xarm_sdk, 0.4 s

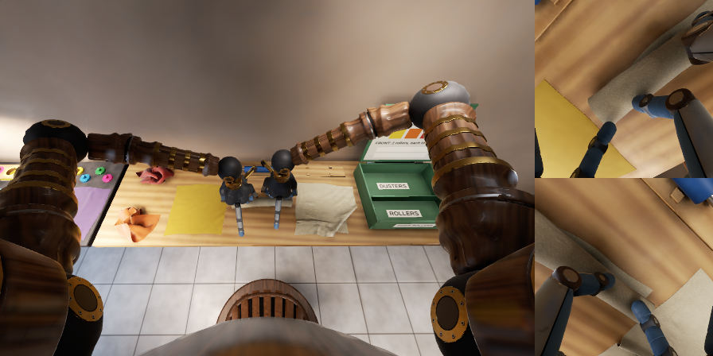R 560 -52 48, 9 0 -100, -11 -99 -1, 40, tips 0 -30 179, 146 0 157, 0 30 179, -146 0 158. L 528 119 51, 9 -1 -100, 10 -99 2, 39, tips 0 29 179, 146 0 157, 0 -29 179, -146 0 157. Base. Head 0 56. Camera 108 0 871, 56 0 -83, 0 -100 0
right.set_servo_cartesian([560.2, -52.5, 47.8, -179.3, -4.9, -6.3])
right.set_gripper_position(174)
right.move_thumb(0.0, -29.7, 178.9)
right.move_index(145.8, 0.0, 157.5)
right.move_middle(-0.3, 30.0, 178.6)
right.move_ring(-145.7, 0.5, 157.9)
left.set_servo_cartesian([528.4, 118.8, 51.3, 178.7, -5.1, 5.8])
left.set_gripper_position(168)
left.move_thumb(0.0, 28.9, 178.9)
left.move_index(145.8, 0.0, 157.5)
left.move_middle(-0.2, -29.4, 179.0)
left.move_ring(-146.4, 0.0, 157.0)
base.move(0.0, 0.0, 0.0)
head.move(-0.1, 56.0)

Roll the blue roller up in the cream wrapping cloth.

right.set_servo_cartesian([555.7, -52.8, 58.8, -179.3, -4.9, -6.3])
right.set_gripper_position(177)
right.move_thumb(0.0, -30.1, 178.9)
right.move_index(145.3, 0.0, 157.8)
right.move_middle(-0.3, 29.7, 178.5)
right.move_ring(-146.0, 0.6, 157.6)
left.set_servo_cartesian([528.5, 119.5, 46.9, 179.4, -4.9, 5.9])
left.set_gripper_position(190)
left.move_thumb(0.0, 33.8, 181.4)
left.move_index(145.3, 0.0, 157.8)
left.move_middle(-0.2, -28.8, 179.0)
left.move_ring(-146.2, 0.1, 157.6)
base.move(0.1, 0.0, 0.0)
